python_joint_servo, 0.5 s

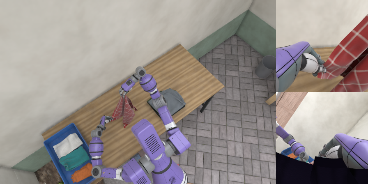R joints 123 17 -25 46 107 -104 -48, 550 -72 545, 0 50 -86, -12 86 50, 0, tips 15 54 119, 23 55 126, 4 55 126, -13 48 122. L joints 78 47 -50 92 94 -45 27, 577 85 204, -16 -75 -64, -97 23 -4, 0, tips 15 -46 125, 22 -53 126, 3 -46 125, -13 -47 122. Torso joints 425. Base. Camera -80 186 1983, 37 -22 -90, -60 -80 -5
right.servo_j([2.141, 0.290, -0.434, 0.807, 1.863, -1.824, -0.841])
right.gripper.move(0.000)
right.move_thumb(0.015, 0.054, 0.119)
right.move_index(0.023, 0.055, 0.126)
right.move_middle(0.004, 0.055, 0.126)
right.move_ring(-0.013, 0.048, 0.122)
left.servo_j([1.360, 0.813, -0.880, 1.607, 1.647, -0.790, 0.476])
left.gripper.move(0.000)
left.move_thumb(0.015, -0.046, 0.125)
left.move_index(0.022, -0.053, 0.126)
left.move_middle(0.003, -0.046, 0.125)
left.move_ring(-0.013, -0.047, 0.122)
torso.move(0.425)
base.move(0.000, 0.000, 0.000)

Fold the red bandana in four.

right.servo_j([2.123, 0.318, -0.409, 0.777, 1.835, -1.745, -0.867])
right.move_thumb(0.020, 0.077, 0.104)
right.move_index(0.020, 0.032, 0.114)
right.move_middle(0.005, 0.043, 0.119)
right.move_ring(-0.013, 0.049, 0.122)
left.servo_j([1.493, 0.891, -0.885, 1.601, 1.588, -0.890, 0.502])
left.move_thumb(0.021, -0.087, 0.101)
left.move_index(0.018, -0.024, 0.112)
left.move_middle(0.006, -0.035, 0.119)
